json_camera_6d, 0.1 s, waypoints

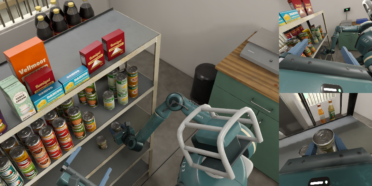R -135 193 1517, -55 -32 77, 81 -42 41, 52. L -151 221 878, 35 -56 75, 81 58 5, 110. Camera 2143, 0 -68 -73
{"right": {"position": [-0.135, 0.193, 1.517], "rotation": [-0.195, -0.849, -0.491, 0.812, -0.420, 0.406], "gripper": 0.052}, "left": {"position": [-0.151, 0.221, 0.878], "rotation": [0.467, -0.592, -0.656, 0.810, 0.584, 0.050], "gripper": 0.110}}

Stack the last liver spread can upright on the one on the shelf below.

{"right": {"position": [-0.149, 0.190, 1.503], "rotation": [-0.194, -0.849, -0.491, 0.812, -0.420, 0.405], "gripper": 0.040}, "left": {"position": [-0.151, 0.222, 0.878], "rotation": [0.466, -0.593, -0.657, 0.810, 0.584, 0.049], "gripper": 0.110}}
